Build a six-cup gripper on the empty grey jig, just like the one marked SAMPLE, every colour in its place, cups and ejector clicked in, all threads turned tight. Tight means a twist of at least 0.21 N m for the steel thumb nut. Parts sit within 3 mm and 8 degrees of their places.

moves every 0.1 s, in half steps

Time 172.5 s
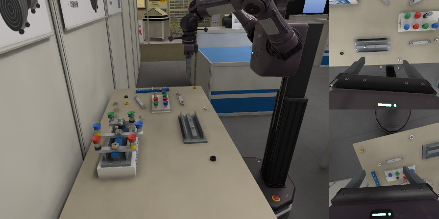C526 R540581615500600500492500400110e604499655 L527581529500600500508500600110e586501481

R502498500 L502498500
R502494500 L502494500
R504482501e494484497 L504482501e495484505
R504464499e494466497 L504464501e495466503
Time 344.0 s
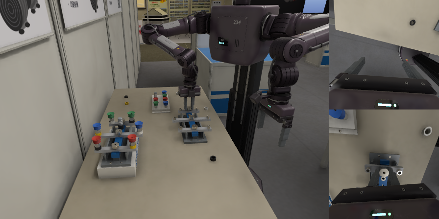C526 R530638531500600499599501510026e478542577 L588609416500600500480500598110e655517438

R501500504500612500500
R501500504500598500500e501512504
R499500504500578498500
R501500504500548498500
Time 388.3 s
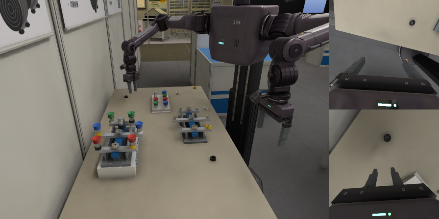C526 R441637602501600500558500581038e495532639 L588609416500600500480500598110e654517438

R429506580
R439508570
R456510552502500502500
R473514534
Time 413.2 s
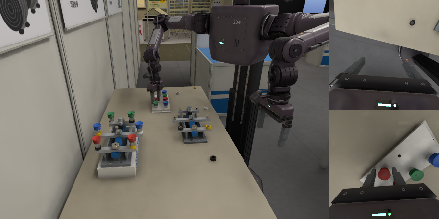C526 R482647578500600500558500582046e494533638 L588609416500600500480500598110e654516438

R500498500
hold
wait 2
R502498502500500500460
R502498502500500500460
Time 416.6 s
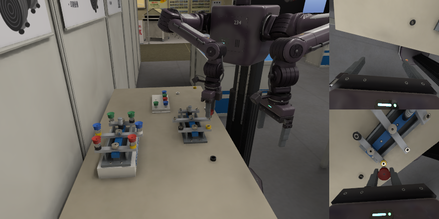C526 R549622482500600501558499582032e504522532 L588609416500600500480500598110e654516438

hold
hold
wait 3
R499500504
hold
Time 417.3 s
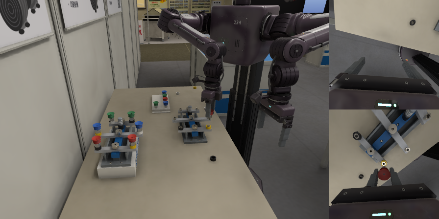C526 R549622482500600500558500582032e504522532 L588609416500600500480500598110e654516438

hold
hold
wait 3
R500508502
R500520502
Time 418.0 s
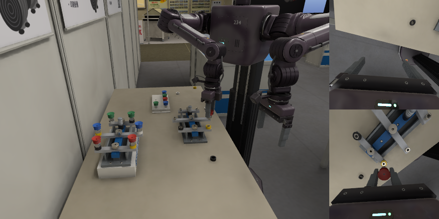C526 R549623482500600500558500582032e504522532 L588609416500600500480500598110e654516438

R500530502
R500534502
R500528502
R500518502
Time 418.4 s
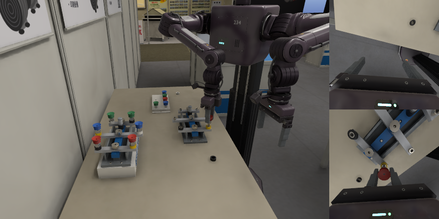C526 R549630481500600500558499582032e505527531 L588609416500600500480500598110e654516438

R499512504
R499510504
R499506504
hold
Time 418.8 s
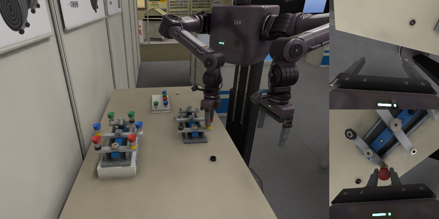C526 R549632482500600500558500582032e505528530 L588609416500600500480500598110e654516438

hold
R502504502
R502510502
R500512502
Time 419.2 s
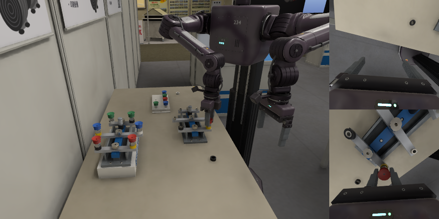C526 R549633481500600500558500582032e505529530 L588609416500600500480500598110e654516438

R499514504
R499518504
R499520504500500500500
hold
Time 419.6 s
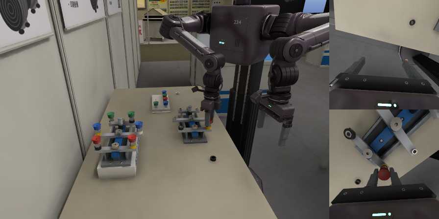C526 R549633482500600500558500582032e505529530 L588609416500600500480500598110e654516438

hold
R499510504
R499502504
R499498504
R500494502
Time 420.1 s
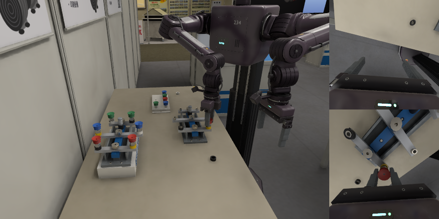C526 R549633482500600500558500582032e505529530 L588610415500600500480500598110e654516438

hold
hold
hold
hold
R502496502500500502515
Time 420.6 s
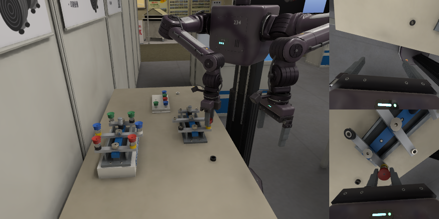C526 R549633482500600500558500582032e505529530 L588609416500600500480500598110e654516438

R502498502
R500498502
hold
hold
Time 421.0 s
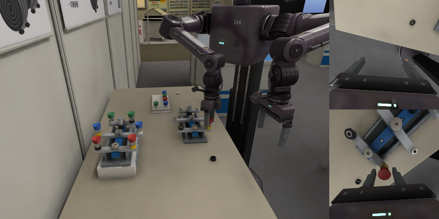C526 R549633481500600500558500582047e505529530 L588609416500600500480500598110e654516438

hold
R499498504
R499494504
R499482504e500486500
R498468510e491476507
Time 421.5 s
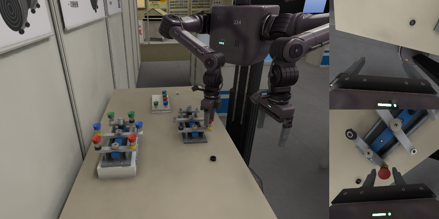C526 R548631481499600500558500582047e505528530 L588609416500600500480500598110e654516438

R488454528e479470521
R473450555e457466542
R459466581e442476560
R448488599e436486573
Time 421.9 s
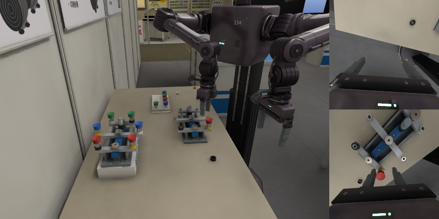C526 R543622492499600500558501582047e496521539 L588609416500600500480500598110e654516438

R443504609e439492582
R445510607e442494590
R447512607e449498595
R447512607500500500500e458498601
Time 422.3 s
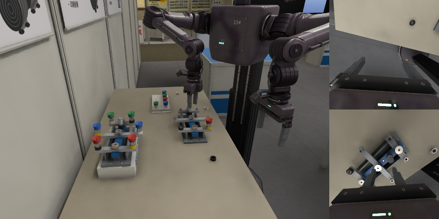C526 R531624515500600500558501582047e483520560 L588609416500600500480500598110e654516438

R445512609e465498612
R445510609e471506627
R445510607e480526647
R445512607e497546663
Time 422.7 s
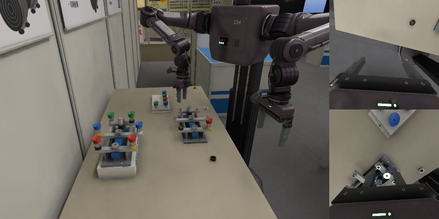C526 R519627538500600499558501582047e477522589 L588609416500600500480500598110e654516438

R445514609
R445512609
R446510605
R450514602
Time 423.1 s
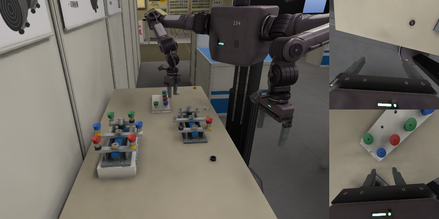C526 R506629562500600499558501582047e486529627 L588609416500600500480500598110e655517438

R454516592
R462516575e569516577
R474516553e542502543
R485518530e518496517
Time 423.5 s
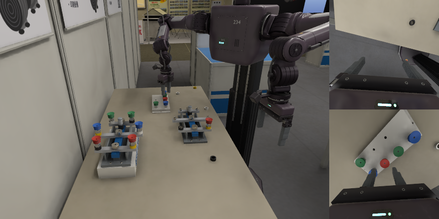C526 R498633578500600499558501582047e502534646 L588609416500600500480500598110e654516438

R494512513
hold
hold
R502498502
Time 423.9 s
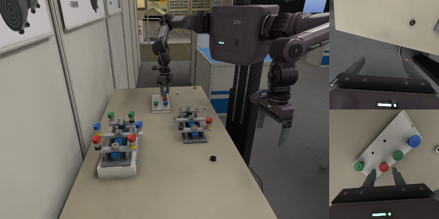C526 R497635580500600500558500582047e503533647 L588609416500600500480500598110e654516438

R500500502
R500514500
R500532498
R500542498
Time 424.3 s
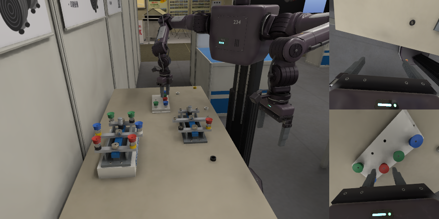C526 R497638580500600500558500582047e501533645 L588609416500600500480500598110e654516438

R500544500
R502536502
R502524502
hold
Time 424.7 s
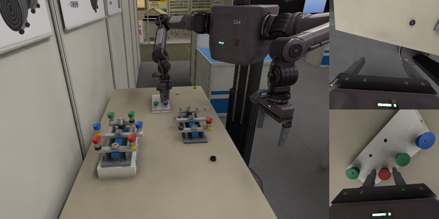C526 R497646579500600500558500582047e497534641 L588609416500600500480500598110e654516438

hold
R502498500
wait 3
R502500500
hold
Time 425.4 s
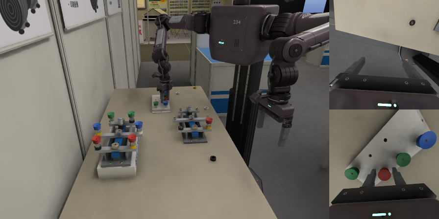C526 R497647579500600500558501582047e497534641 L588609416500600500480500598110e654516438

hold
R502498500500500500460
R502498500500500500460
R502500500500500500460
R502500502
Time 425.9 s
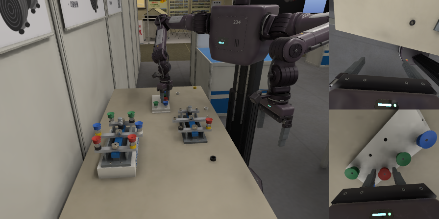C526 R497647579500600500558500581047e497534640 L588609416500600500480500598110e654516438

hold
R500498502500500500463
hold
hold
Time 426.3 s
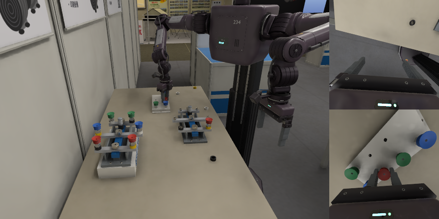C526 R497647579500600500558500581032e497534641 L588609416500600500480500598110e654516438

R502496500
R502482500
R502464498
R505440483
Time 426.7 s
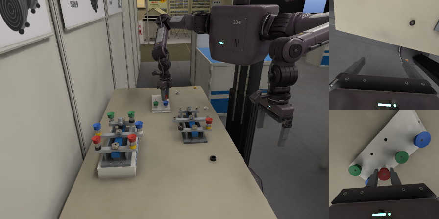C526 R497641578500600500558500581032e499533642 L588609416500600500480500598110e654516438

R508424461
R515434427
R522454398
R524470380
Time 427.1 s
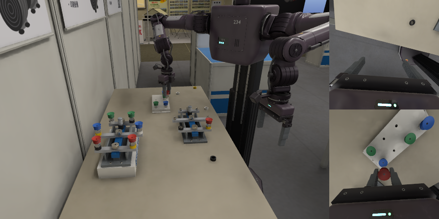C526 R500628561499600500558500581032e489531631 L588609416500600500480500598110e654516438

R525480376
R525484378
R527484379e468490350
R529484379e486490354
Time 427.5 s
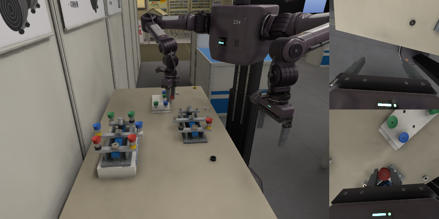C526 R505625533500600501558500581032e477529598 L588609416500600500480500598110e654516438

R527484379e500494365
R525484378e514488371
R524486380e525482376
R522486382e536468382
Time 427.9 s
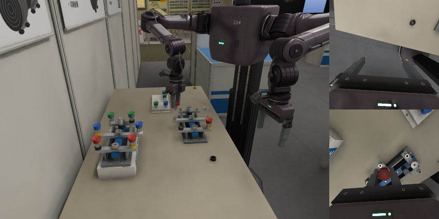C526 R511622505500600501558499581032e479526569 L588609416500600500480500598110e655516438

R522484382e545478388
R520488396e547492406
R519496414e544504424
R511502441
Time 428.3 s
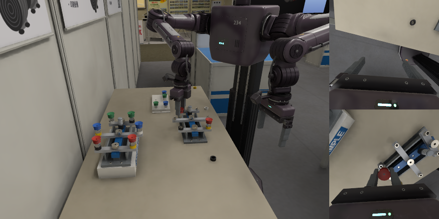C526 R515620485500600501558500581032e489523548 L588610415500600500480500598110e655516438

R507508467
R502508488
R500502498500500500500
hold
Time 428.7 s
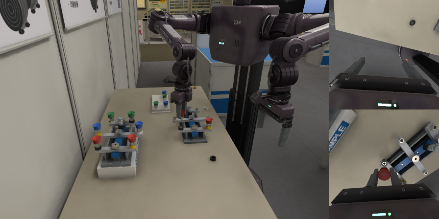C526 R516622480500600500558500581032e492524544 L588609416500600500480500598110e655516438

hold
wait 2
R499498506
hold
hold
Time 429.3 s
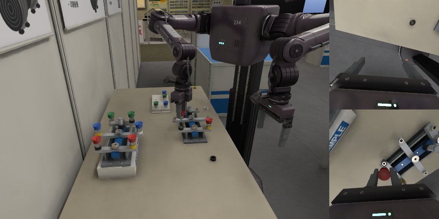C526 R516622480500600500558500581032e492524544 L588609416500600500480500598110e655516438

hold
hold
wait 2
R499510504
R499522506
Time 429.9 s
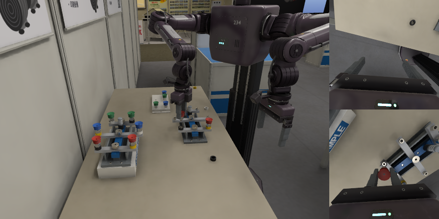C526 R516624480500600501558500581032e492525544 L588609416500600500480500598110e655516438

R499532504
R500534502498500500500
R499528504
R499520504
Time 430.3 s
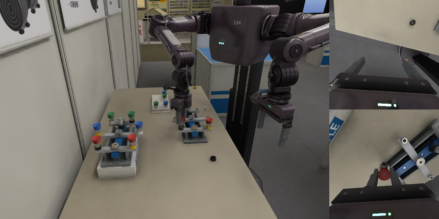C526 R515630480500600500558500582032e492529544 L588609416500600500480500598110e655516438

R499514504
R502510502
R502506502
hold
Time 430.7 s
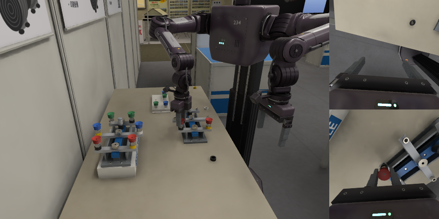C526 R516633480500600500558500581032e492531543 L588609416500600500480500598110e655516438

R499498504
hold
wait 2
R500502502
R500508502
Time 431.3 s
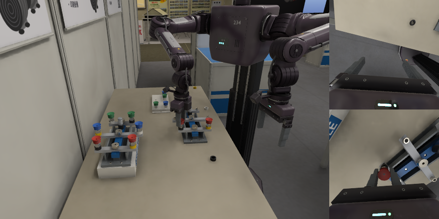C526 R515633480500600500558500581032e492531543 L588609416500600500480500598110e655516438

R501510504
R501514504
R501518504
R501520504
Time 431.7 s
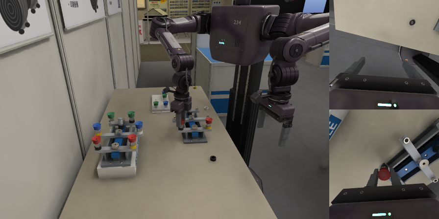C526 R515633480500600500558500581032e492531543 L588609416500600500480500598110e654516438

hold
hold
R501510504
R501502504
R501498504
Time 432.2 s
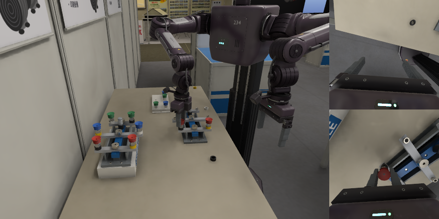C526 R515633480500600500558500581032e492532543 L588610415500600500480500598110e654516438

R501494504
hold
hold
R499496504500500498513
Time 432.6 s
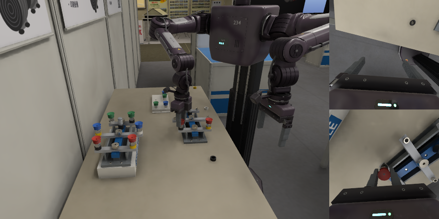C526 R515633480499600499558501581032e492531543 L588609416500600500480500598110e655516438

R499498504
hold
hold
hold
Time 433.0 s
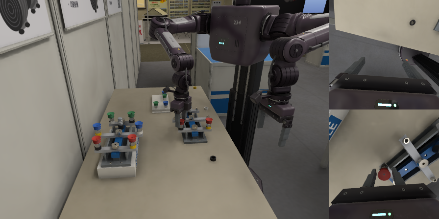C526 R515633480500600500558500581045e492531543 L588609416500600500480500598110e655516438

hold
R502498502
R502492502
R501480504
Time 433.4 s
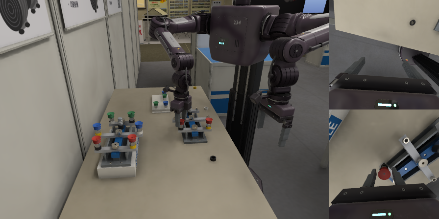C526 R515632480500600500558500581045e492531543 L588609416500600500480500598110e655516438

R499466508
R487448520e489464517
R474434539
R456442566
